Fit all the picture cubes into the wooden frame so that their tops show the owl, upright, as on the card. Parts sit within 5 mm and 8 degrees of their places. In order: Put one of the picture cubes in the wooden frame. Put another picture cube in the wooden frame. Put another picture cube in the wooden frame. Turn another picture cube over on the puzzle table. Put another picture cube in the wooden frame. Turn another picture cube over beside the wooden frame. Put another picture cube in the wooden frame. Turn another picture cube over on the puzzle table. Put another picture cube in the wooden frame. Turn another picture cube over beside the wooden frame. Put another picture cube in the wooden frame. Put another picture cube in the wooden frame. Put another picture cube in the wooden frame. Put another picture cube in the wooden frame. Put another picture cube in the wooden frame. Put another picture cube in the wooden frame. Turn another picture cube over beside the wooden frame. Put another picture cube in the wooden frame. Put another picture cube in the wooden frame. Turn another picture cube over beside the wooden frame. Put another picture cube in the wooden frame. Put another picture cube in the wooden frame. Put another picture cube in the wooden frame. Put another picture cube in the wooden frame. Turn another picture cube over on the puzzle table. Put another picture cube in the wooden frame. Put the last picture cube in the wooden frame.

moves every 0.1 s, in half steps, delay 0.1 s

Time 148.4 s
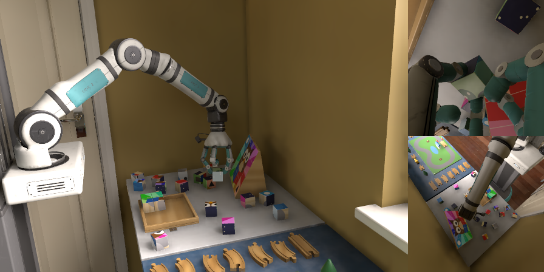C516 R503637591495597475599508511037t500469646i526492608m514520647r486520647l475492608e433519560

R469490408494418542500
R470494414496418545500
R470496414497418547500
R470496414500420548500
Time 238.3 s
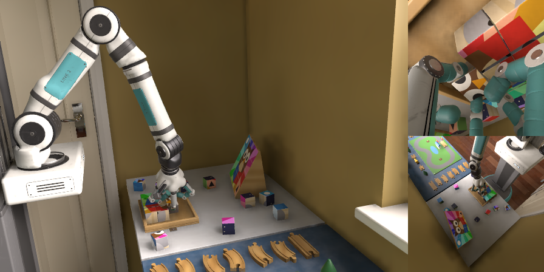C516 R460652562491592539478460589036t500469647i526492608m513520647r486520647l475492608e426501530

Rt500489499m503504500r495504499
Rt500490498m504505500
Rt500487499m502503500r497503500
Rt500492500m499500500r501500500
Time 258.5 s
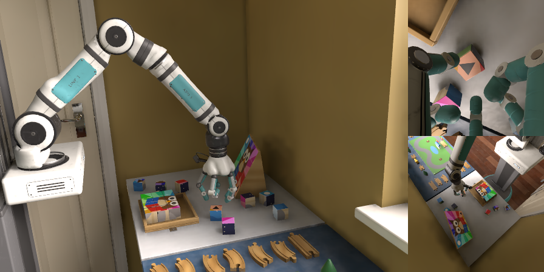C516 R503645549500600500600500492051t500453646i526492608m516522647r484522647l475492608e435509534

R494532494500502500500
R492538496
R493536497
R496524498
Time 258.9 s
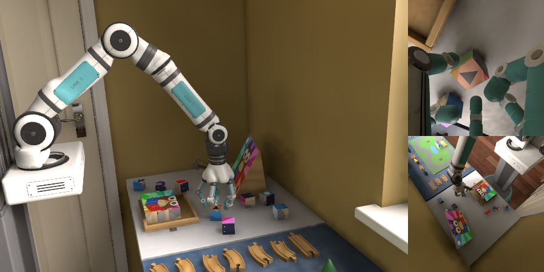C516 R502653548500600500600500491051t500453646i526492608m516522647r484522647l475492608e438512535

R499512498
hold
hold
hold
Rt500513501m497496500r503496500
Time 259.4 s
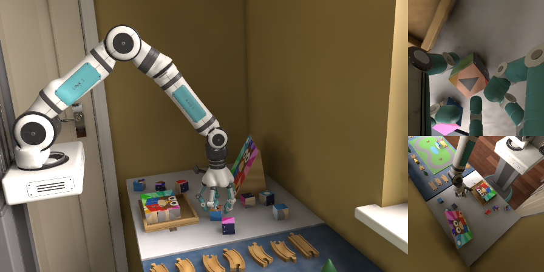C516 R502655548500600500600500491051t500453646i526492608m516522647r484522647l475492608e439513535

hold
Rt500513500
Rt500508499
Rt500508499m500499499
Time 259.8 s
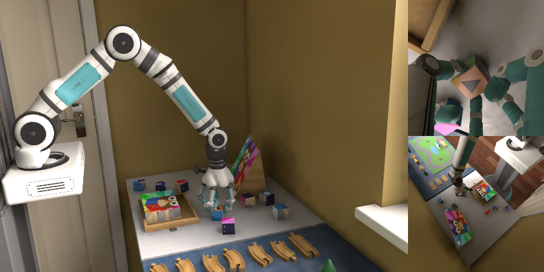C516 R502655548500600500600500491038t500466647i526492608m513519647r487519647l475492608e439513535

Rt500511498m500498498r501498498
Rt500513497m499496497r501496497
Rt500513496m499494497r500495497
Rt500512494m498491497r500492496
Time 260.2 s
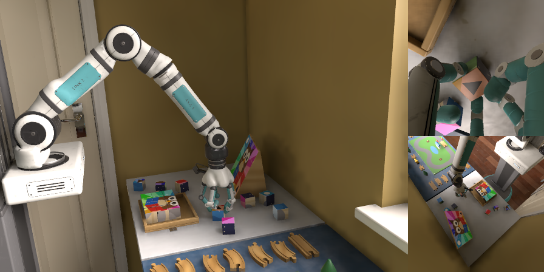C516 R502655548500600500600500491038t500470648i526492608m514521647r487521647l475492608e439513535

Rt500511493m498488496r501489496
hold
hold
R499480498
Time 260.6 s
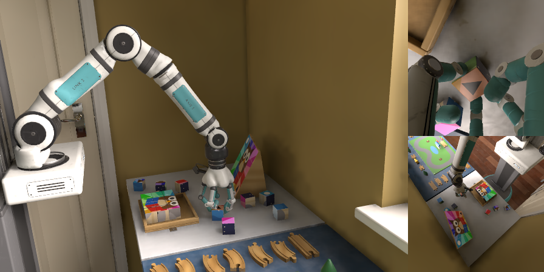C516 R502655548500600500600500491036t500468646i526492608m513519647r486519646l475492608e439513535

R497458499500502500500
R489426498500504500500
R474406493501510502500
R439420483507534503500
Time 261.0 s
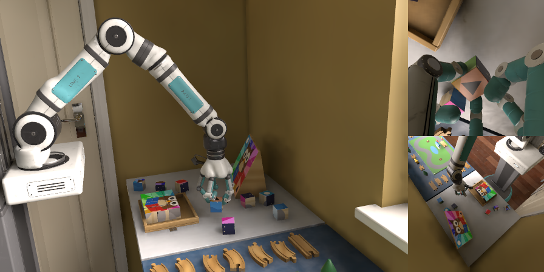C516 R500641548500600500599500487036t500468646i526492608m513519647r486519646l475492608e431505533

R404452474513562506500
R388478471515578509500
R385490470516584513500
R385498470515586516500
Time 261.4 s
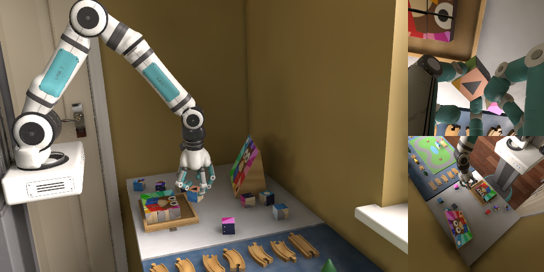C516 R478635542497599511579509440036t500468646i526492608m513519647r486519646l475492608e416493527

R385502470515584519500
R386506472512576518500
R394508474509564518500
R420512481506540513500
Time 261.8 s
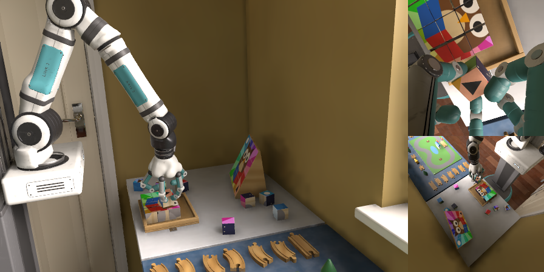C516 R455636537494597523533523409036t500468646i526492608m513519647r486519646l475492608e405488521

R449514488504518507500
R476510492
hold
R499498498498500501500
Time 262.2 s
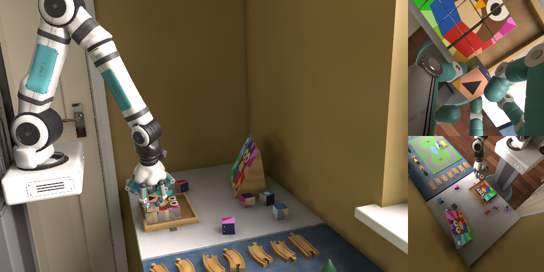C516 R448638535494597525525526407036t500468646i526492608m513519647r486519646l475492608e404488520

hold
hold
R498508497499498498500
R498520494
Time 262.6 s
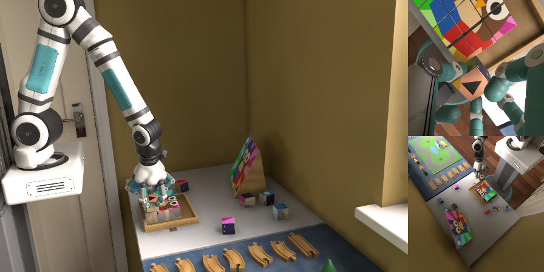C516 R448638535494597524525525406036t500468646i526492608m513519647r486519646l475492608e404488520

R498536494498500497500
R499544496
R497536499501500497500
R495520503
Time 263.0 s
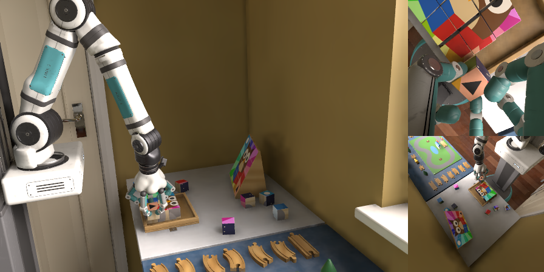C516 R448646534495597524525524406036t500468646i526492608m513519647r486519646l475492608e412491520

R493508507
R491506508
R494512506
R497516502
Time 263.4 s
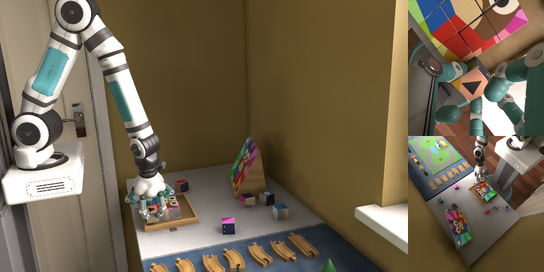C516 R446649536496597524526524406036t500468646i526492608m513519647r486519646l475492608e414492521

R497514499
R499510498
hold
hold
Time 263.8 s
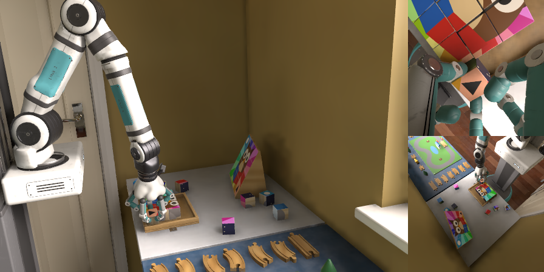C516 R447652536495597524526524406036t500468646i526492608m513519647r486519646l475492608e417494521

hold
Rt500486500m500498500r501498501
Rt500487499m500497500r501497501
Rt500488499m500497500r502496501
Rt500490500m500499500r501499500
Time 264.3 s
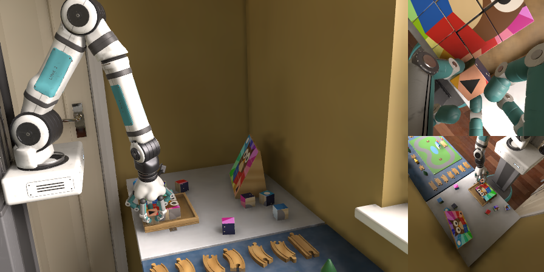C516 R447651536496597524526524406041t500457646i526492608m513517646r487517647l475492608e417494521

Rt500496501m500501500r500501500
Rt500499501r499502499
hold
Rm500501500
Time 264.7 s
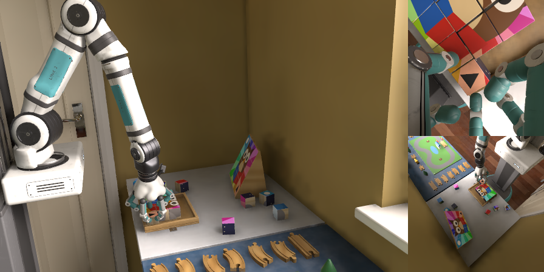C516 R447651536496597524526524406045t500453646i526492608m513518647r487518646l475492608e417494521

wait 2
R497482499
R499464506500498500500
R509452535498484497500
R521452568497468492500
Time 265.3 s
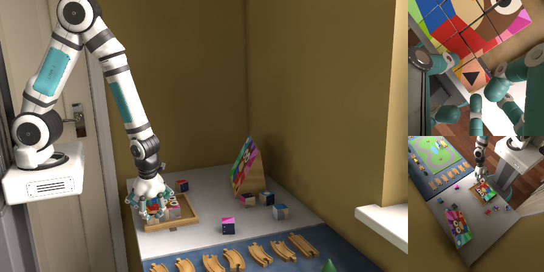C516 R447647537495597524527524407045t500453646i526492608m513518647r487518646l475492608e411491523

R527466592496444486500
R529482598493426483500
R530490600493418483500
R530494600495416484500
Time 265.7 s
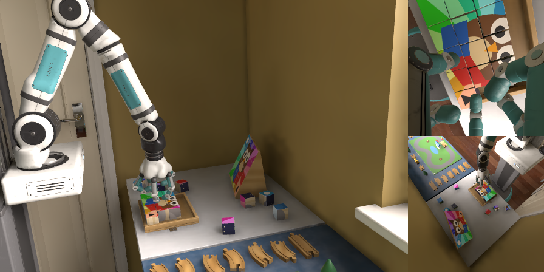C516 R452641556497598517567515427045t500453646i526492608m513518647r487518646l475492608e408490533

R530496600495414484500
R529498598494414487500
R529500598493414490500
R529502598492416491500
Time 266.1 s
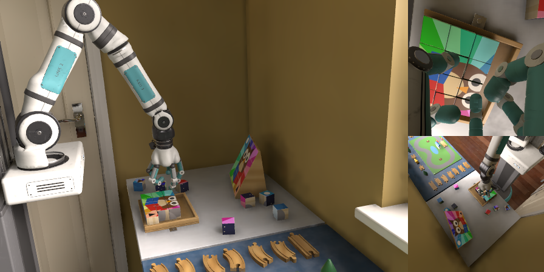C516 R459641581498600509599503489045t500453646i526492608m513518647r487518646l475492608e411494545

R528504597492416491500
R528506597493416493500
R530508600494426494500
R530512600493440497500
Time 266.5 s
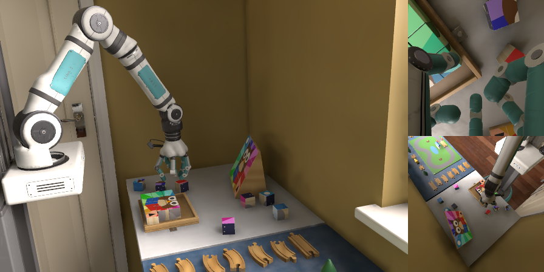C516 R464642599499600502591500542045t500453646i526492608m513518647r487518646l475492608e415502558

R523512578497464499500
R513512549500484500500
R505504518
R501500504
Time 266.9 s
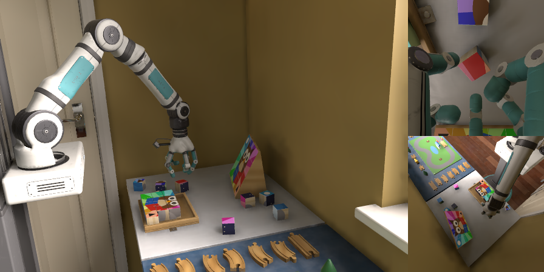C516 R469645614500600499579501562045t500453646i526492608m513518647r487518646l475492608e418509565

hold
R499498498
R498500497
R498508497
R499518498
